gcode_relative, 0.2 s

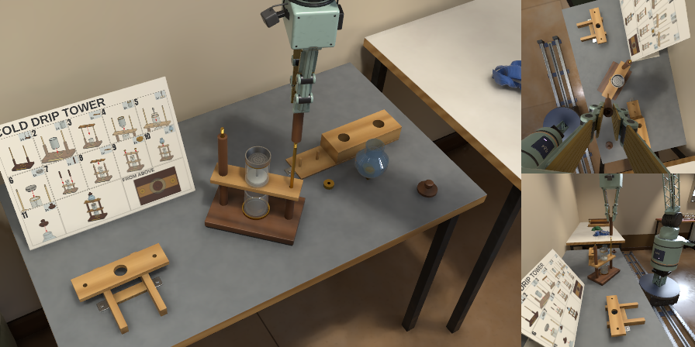R 753 -8 406, 0 0 -100, 65 -76 0, 19. Base. Camera 300 893 1275, 35 -58 -74, -84 -54 3

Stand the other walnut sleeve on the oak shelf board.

G91 G1 X-0.5 Y-1.0 Z-4.1 A-0.1 B-0.6 C0.0 S0.5
